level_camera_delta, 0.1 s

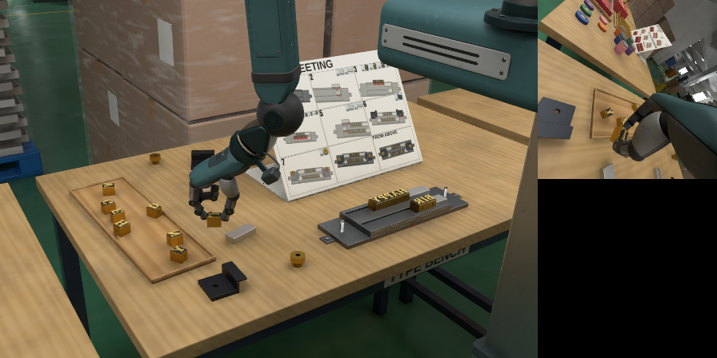R -91 509 919, 0 98 21, -100 -1 6, 12, tips 16 28 124, 15 65 125, 7 44 66. Base. Camera 1450, 1 43 90, 100 -1 0

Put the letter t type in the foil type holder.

R562500523499512499488t500505499i501495499m500499500 B500500500
